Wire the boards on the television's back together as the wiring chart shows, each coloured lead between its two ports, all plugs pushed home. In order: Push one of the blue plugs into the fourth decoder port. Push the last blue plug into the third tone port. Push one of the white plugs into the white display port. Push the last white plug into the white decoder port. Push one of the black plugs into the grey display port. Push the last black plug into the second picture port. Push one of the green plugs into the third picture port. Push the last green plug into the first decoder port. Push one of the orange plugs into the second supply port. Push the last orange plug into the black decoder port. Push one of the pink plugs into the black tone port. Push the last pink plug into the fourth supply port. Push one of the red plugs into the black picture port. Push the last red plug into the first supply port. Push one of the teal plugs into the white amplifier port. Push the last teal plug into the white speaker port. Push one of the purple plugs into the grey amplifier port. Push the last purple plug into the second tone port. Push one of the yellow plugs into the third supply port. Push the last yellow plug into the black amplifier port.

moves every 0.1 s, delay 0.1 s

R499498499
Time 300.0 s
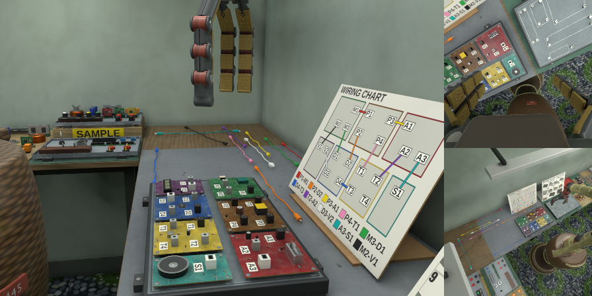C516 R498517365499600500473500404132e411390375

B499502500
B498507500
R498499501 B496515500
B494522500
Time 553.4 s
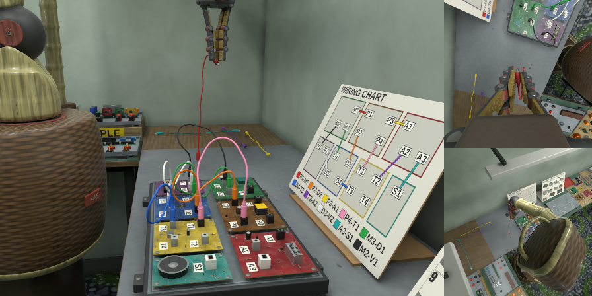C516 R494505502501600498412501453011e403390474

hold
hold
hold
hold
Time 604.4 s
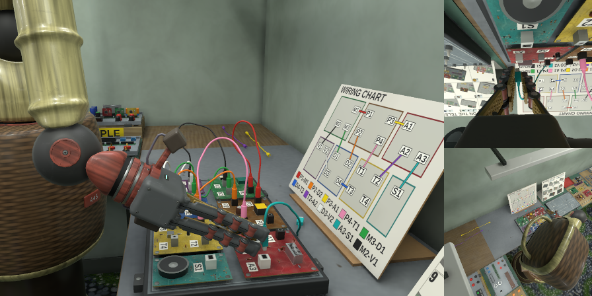C516 R509568375586548514484500599013e425439401

hold
hold
hold
R499499502
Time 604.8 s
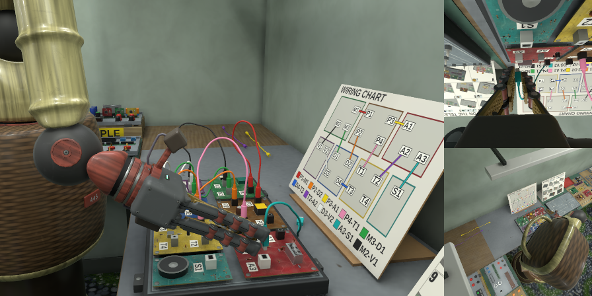C516 R509568375586548514484500599013e425439401

R500501503501501500500
R500503503502501500500
R500503503502501501500
R500503503
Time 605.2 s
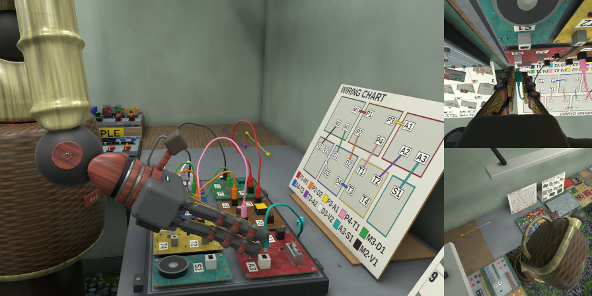C516 R509570376587548514485498599013e426440400

R500503503
R500503502
R499503501
R499503501
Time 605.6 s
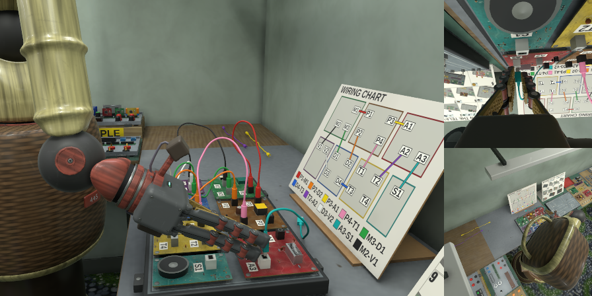C516 R509572376586549514485497599013e426441400

R499503501
R499504502
R499505502
R499507502
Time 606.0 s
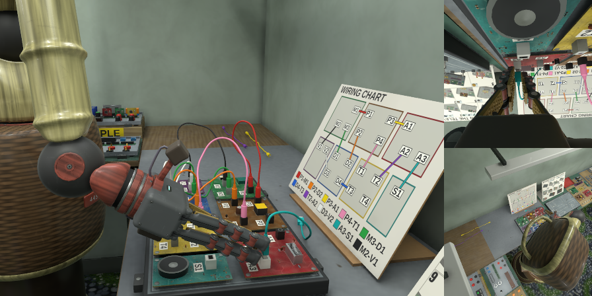C516 R509573376587548514485498599013e427443399

R499508501501501502500
R500508502
R500505502
hold
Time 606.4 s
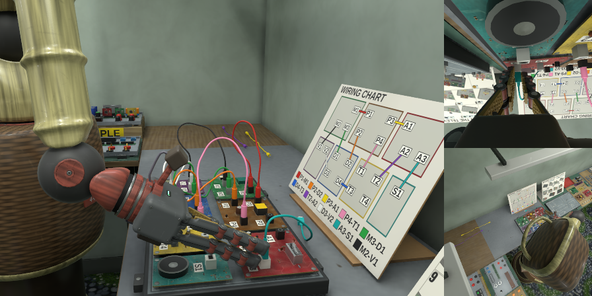C516 R509574376587548514486497599013e427444399

hold
R499501501
R500499501500500502511
R500498501
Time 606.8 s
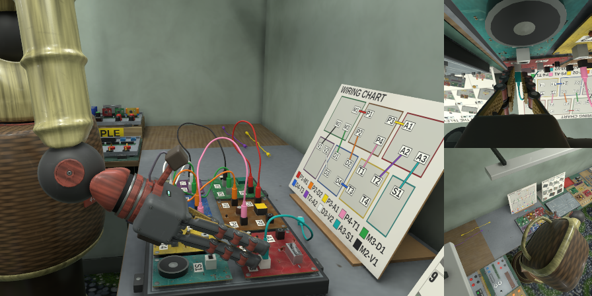C516 R509574376587548514485497599013e427444399

hold
hold
hold
hold
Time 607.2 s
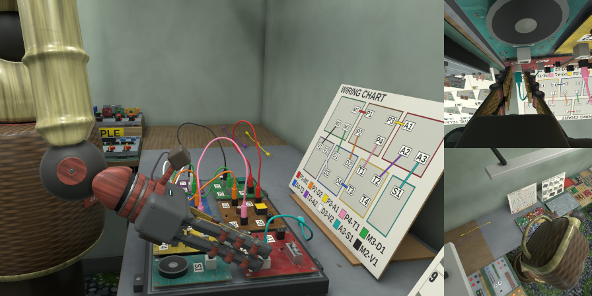C516 R510575376586549514486496599024e427443399

R497497501
R492493500
R486485500
R483472503
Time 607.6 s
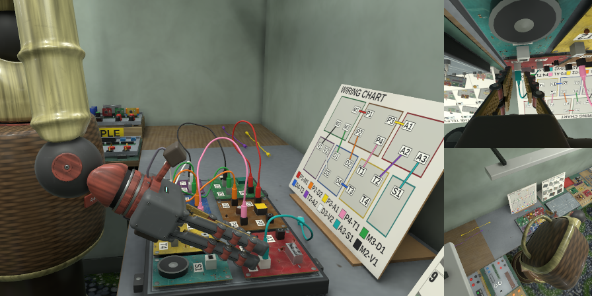C516 R507573376586549514486497599024e426442399

R486461507498499500500
R496456513493492499500
R506456516487485497500
R511461515481480496500
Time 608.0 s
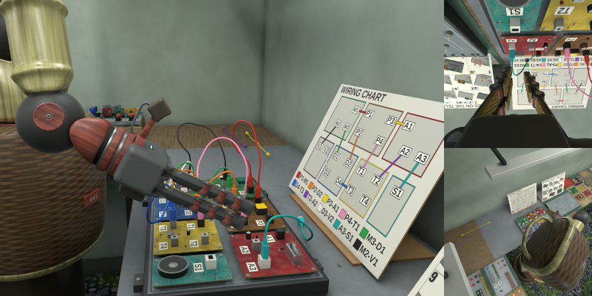C516 R503557379586549517479504598024e420430405

R511466514478477496500
R511469513478475495500
R510471512478474494500
R510473512478474493500
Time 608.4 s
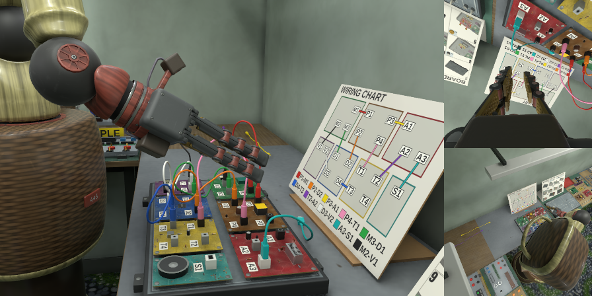C516 R508543385581551529449536578024e418421412

R510474513478475493500
R511477514479475492500
R512479515479475491500
R513482516479475490500
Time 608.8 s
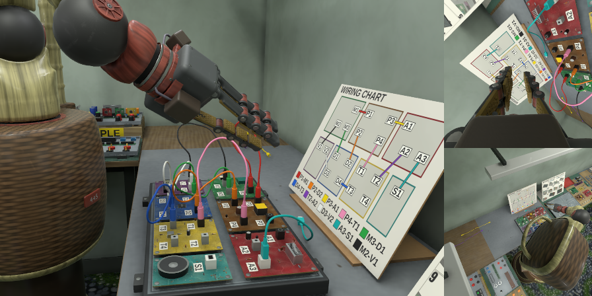C516 R513533390573554542432563538024e419418416

R514485517480475490500
R514490519481474490500
R515493519481474490500
R515497519481475489500
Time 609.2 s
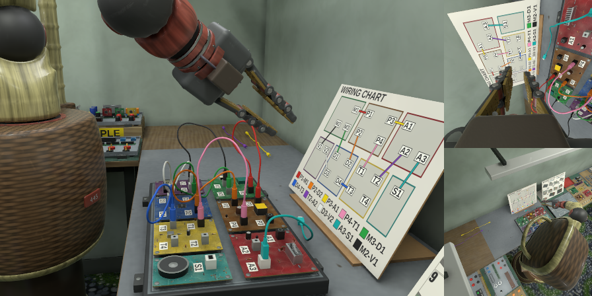C516 R520528397563558552437577491024e423418419

R515501519482475488500
R513506518483474488500
R513509516483474488500
R512513515483473487500
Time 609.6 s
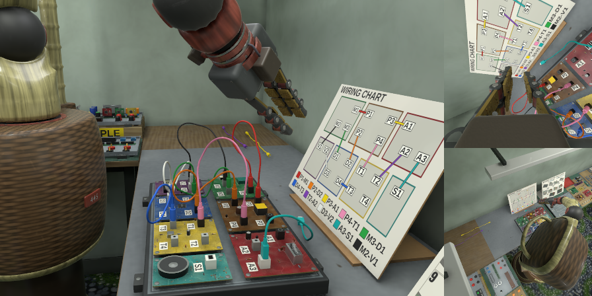C516 R526530404552562558464578449024e429421420

R510515514484473487500
R508517512484474487500
R508518510485473487500
R507520509486473487500
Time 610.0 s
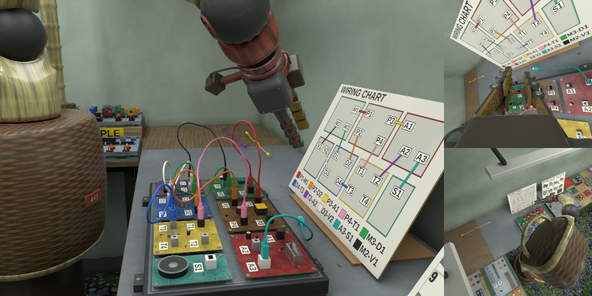C516 R531538410540568562505565425024e437427420

R506522509486473487500
R506522509486472486500
R506521509487472486500
R506523509488472487500
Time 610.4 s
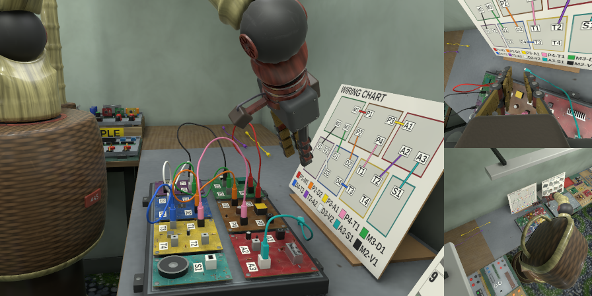C516 R534548413527574562550544425024e444434420

R507524510488472488500
R507525510488472488500
R507526511489471487500
R506528513490471487500
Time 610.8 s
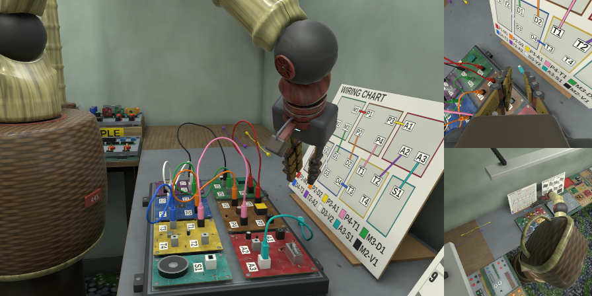C516 R537560417515580558584520450024e452442422

R506529515490473489500
R505530516492479491500
R504529516495485494500
R502525514497492497500
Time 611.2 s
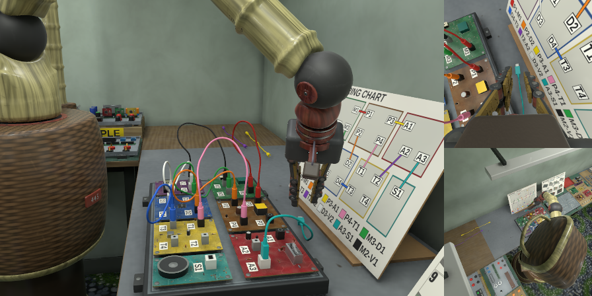C516 R540573423507585552599502483024e459451426

R501518511
R499509507
hold
hold
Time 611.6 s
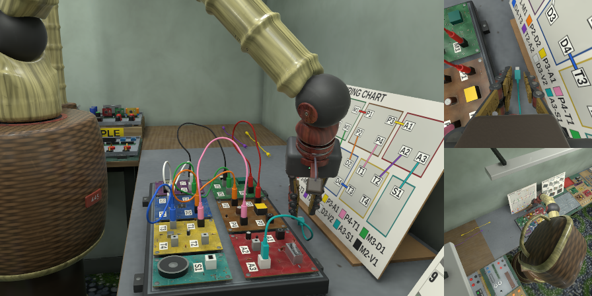C516 R541581427506586551599500488024e462455428

hold
R499499500
R499501500
R498503501499500499500
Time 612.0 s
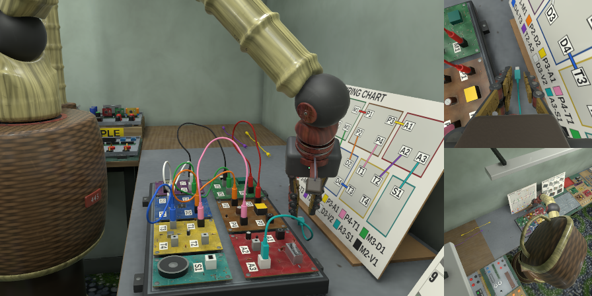C516 R541581427506586551599500487024e462455428

R497503501
R498503501
R499503501
R499503501
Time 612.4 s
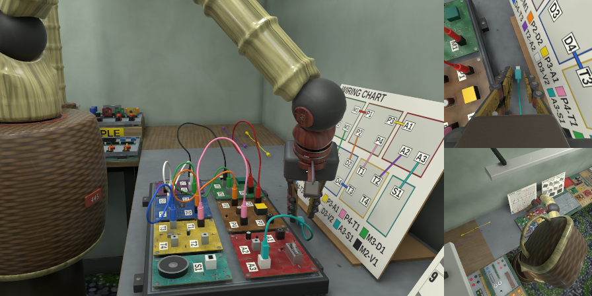C516 R541583428507586550599499487024e461456428

R499503502
R499502503
R499502503
R500501504
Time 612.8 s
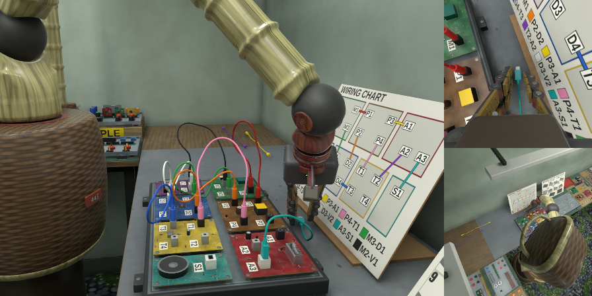C516 R541585428507586550599499487024e462457428

R500501504
R499501504
R499502504
R499503505
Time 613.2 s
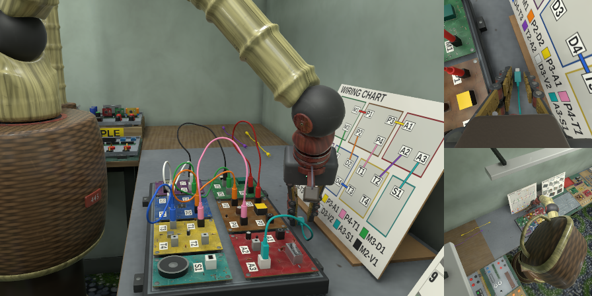C516 R541585430507586550599499487024e462458429

R499498500
hold
R499499500
hold
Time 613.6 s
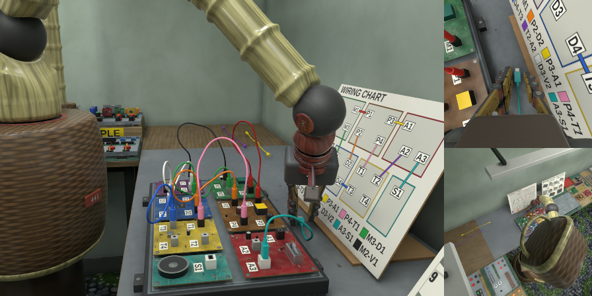C516 R541585429507586550599500487024e463458429

hold
hold
R498500500500500500476
R498501500
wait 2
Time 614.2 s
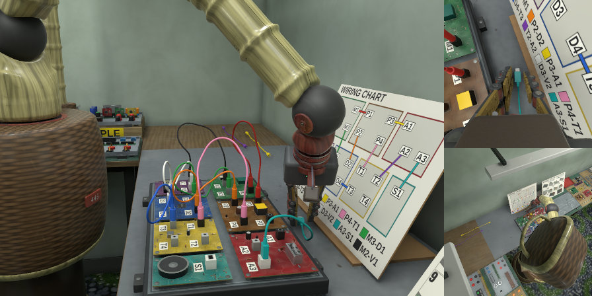C516 R541585429507586550599500487024e463458429

hold
hold
R501500500
hold
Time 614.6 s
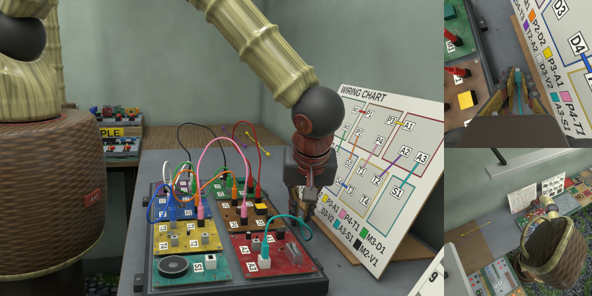C516 R540586430506586550599500487013e463458429

hold
R500490499
R498478498500501500500
R495466495501505502500
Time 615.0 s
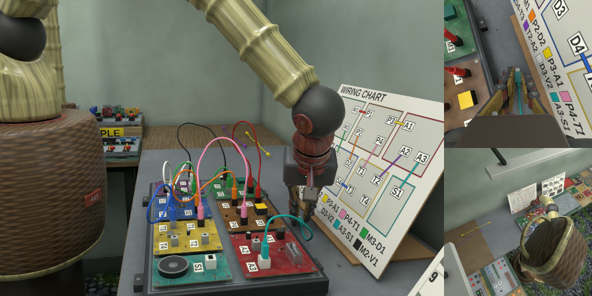C516 R541585429506586550599500487013e462457429

R492461493503510504500
R491460491506518507500
R490463490509525511500
R490466489510528513500
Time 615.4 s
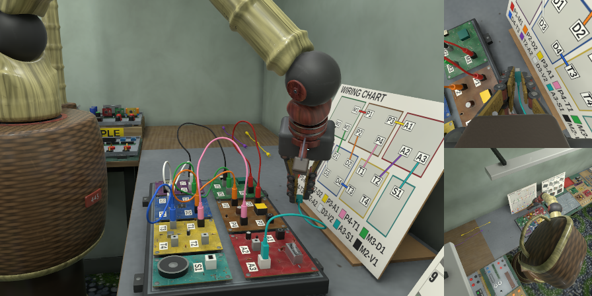C516 R538570427510585552596506471013e456446428

R490469489511529513500
R490470490512529513500
R490472491512529513500
R490473491512528513500
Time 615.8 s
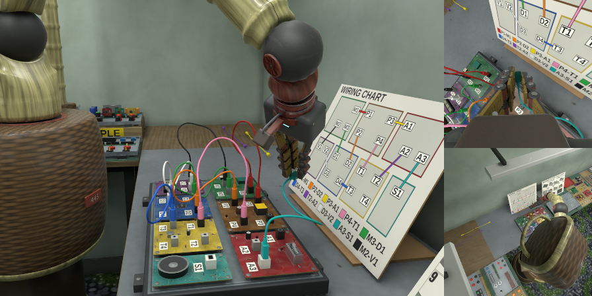C516 R534556422519579559571531436013e449438425

R490474492512528514500
R491474492513528514500
R491474492514528513500
R490476492514527513500
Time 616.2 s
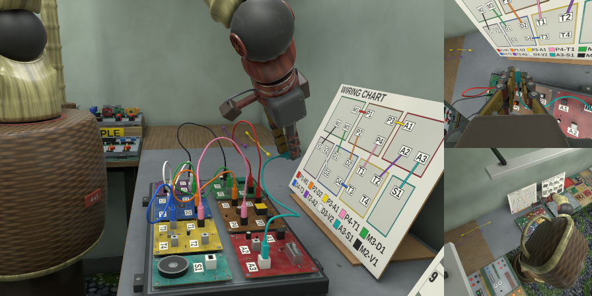C516 R531545418530573562530554422013e442430423

R489478491514527514500
R488479490515527514500
R486481488516527513500
R485485486517527513500
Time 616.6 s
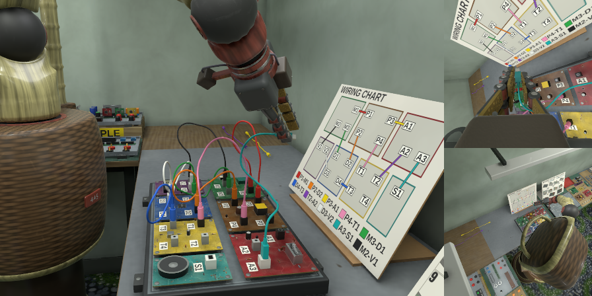C516 R526536414542567561485572432013e434423423

R484488485517527512500
R483491484517526512500
R482494484517526512500
R482498483518526512500
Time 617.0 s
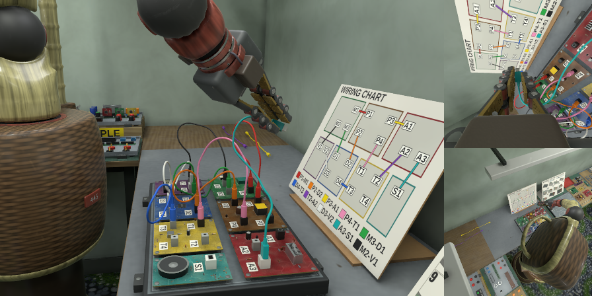C516 R520531407555560558449579466013e426418422

R481501483519526511500
R481503483519525511500
R481504483519525511500
R482504483520525510500
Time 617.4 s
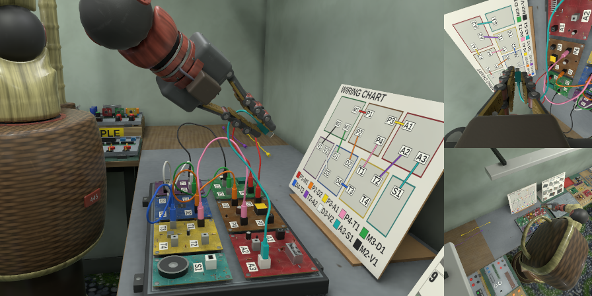C516 R512532399566556550431571513013e420416419

R481505483520526509500
R481505482520526509500
R480505482521525508500
R480507481521525507500
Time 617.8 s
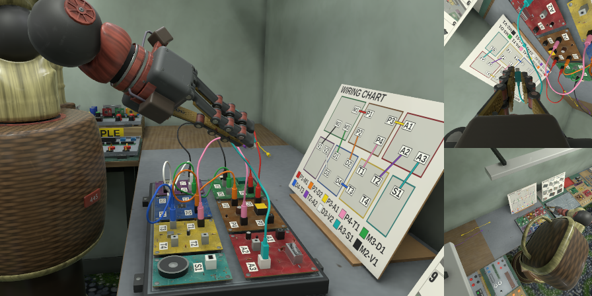C516 R504534391576552539436550559013e414415417

R479509480521525507500
R479514480521524506500
R481520481521524505500
R484532485518520504500
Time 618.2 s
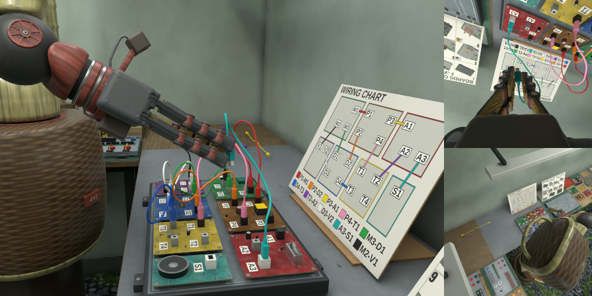C516 R495539381583550525461519590013e410416413

R487542488513515503500
R492546492507509501500
R495544497
R497535500
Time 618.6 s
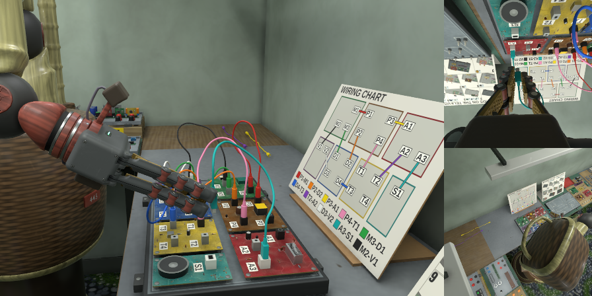C516 R489556375586549517482497598013e411426403

R498524501
R498511502499500501500
R499502502
hold
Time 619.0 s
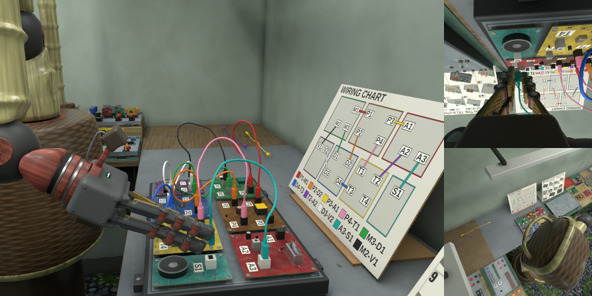C516 R489568375586549516483498599013e414435397

hold
hold
hold
R499500501
R499502501500500501500
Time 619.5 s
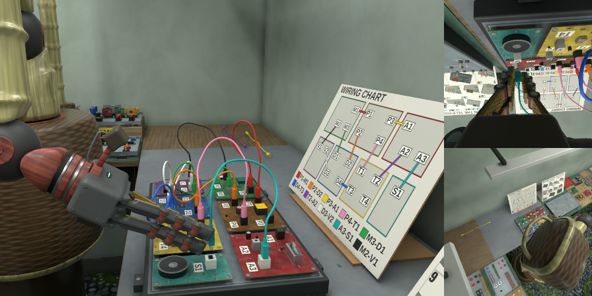C516 R489568375585550516483498599013e414435397

R499503502501501502500
R500503502501501502500
R500504502
R499504501
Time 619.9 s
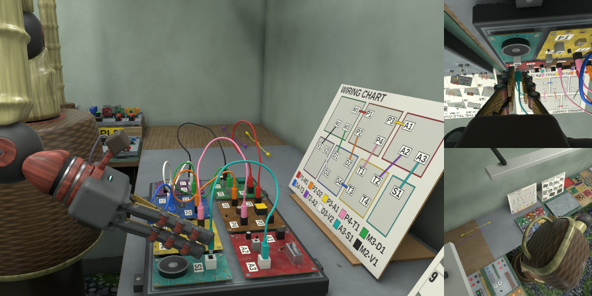C516 R489570375584551516484496599013e414436397

R499503501
R499502501
R499503501
R499504501
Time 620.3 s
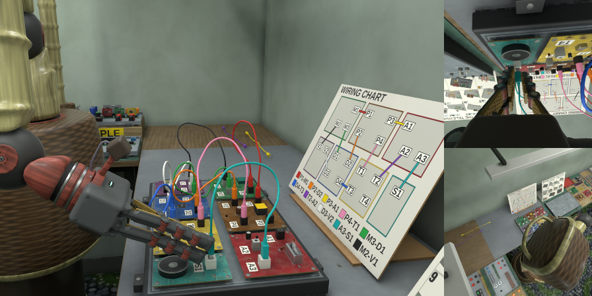C516 R489572375584551516484496599013e415437396

R500505501
R500506501
R500508501
R500508501
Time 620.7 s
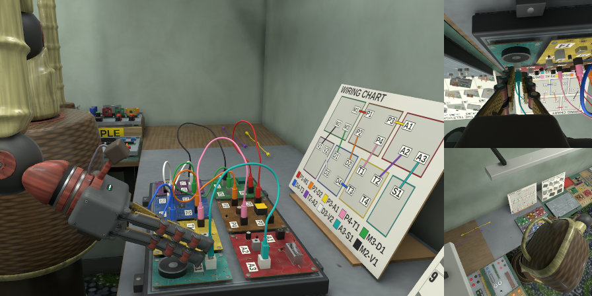C516 R489573375585550516483496599013e415439395

R501506501
R500504501
hold
hold
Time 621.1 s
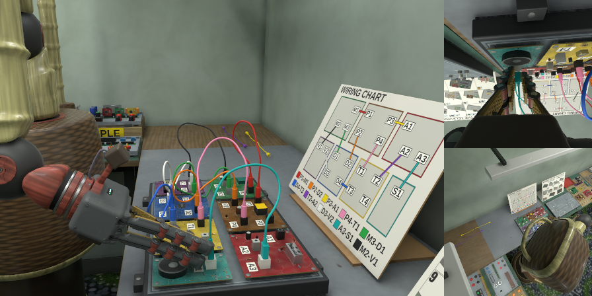C516 R489574375585550516483496599013e415440394

R500501501
R500499500500501502511
R499498500
hold
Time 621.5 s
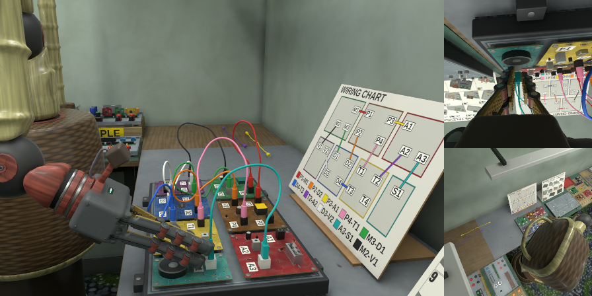C516 R489574375584551516483496599013e415440395

hold
hold
R500498502
R498497502
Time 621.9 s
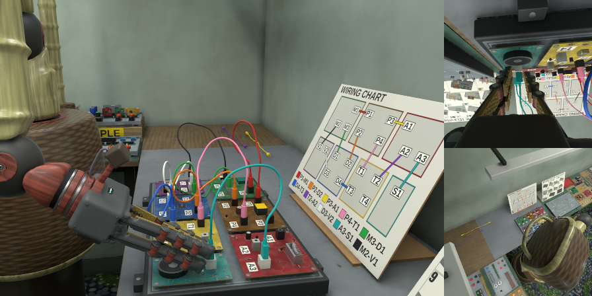C516 R489574375584552516484496599024e415439395

R491491500
R484482498
R479468497
R479455498
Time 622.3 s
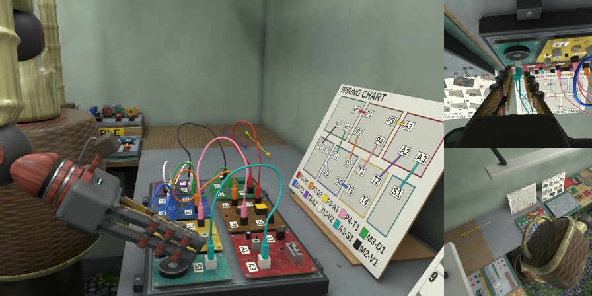C516 R484569374584552515484496599024e412436396

R486441498500499500500
R494433502501496501500
R501431509504491502500
R505437519506485504500
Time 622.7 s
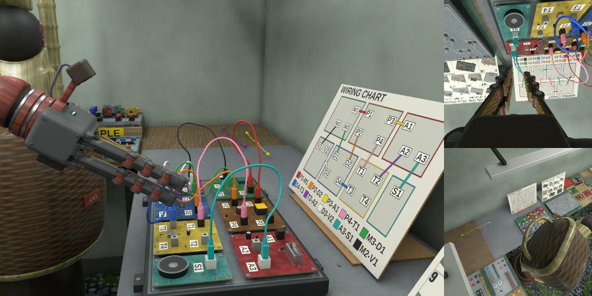C516 R479544374583552518481495598024e404418407

R508457537507481505500
R510476555508479506500
R511490565507478507500
R512495566506478508500
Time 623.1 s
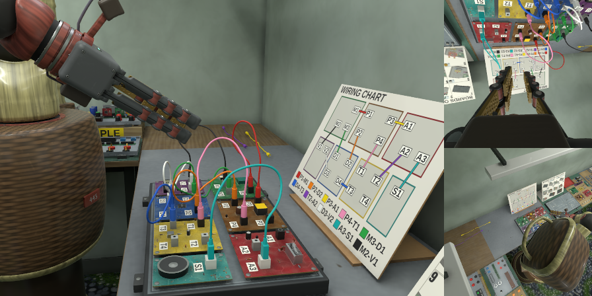C516 R483528392570556544457483589024e404407417

R512498566505477510500
R512498565504477512500
R512497565502477513500
R512498566500477513500
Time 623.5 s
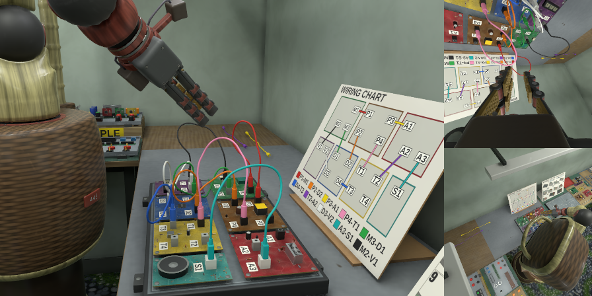C516 R488528419542562566435469569024e414405424

R512497566498477514500
R513497566497477514500
R513497566494478514500
R512498565491479513500
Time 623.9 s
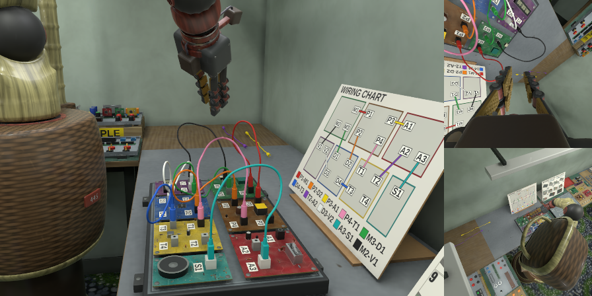C516 R494527447503570571423456546024e426404435

R511497565489480511500
R511497565487481510500
R510499564486481508500
R509501564485482506500
